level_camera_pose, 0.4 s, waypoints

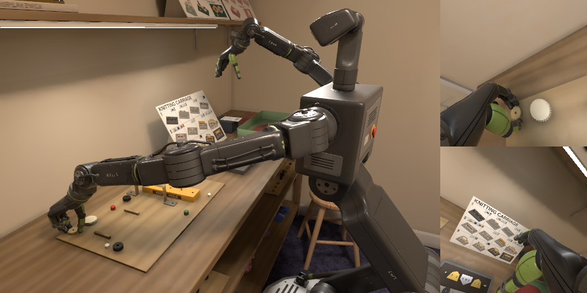R 32 189 1333, 0 100 0, -81 0 59, 96, tips 15 -12 123, 21 106 124, 4 106 125, -13 107 122, -28 104 102. L -452 551 736, 0 100 0, 98 0 -18, 25, tips 15 -26 125, 24 -66 125, 6 -66 125, -10 -40 66, -22 -39 60. Base. Camera 574, -1 37 93, 100 1 0
R508547583500600500419500559096t500500500i500500500m500500500r500500500l500500500 L387638434500600500598500482025t500500500i500500500m500500500r500500500l500500500 B500500500

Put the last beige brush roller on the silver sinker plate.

L387638434500600500598500482009t500494498i499504499m500504498
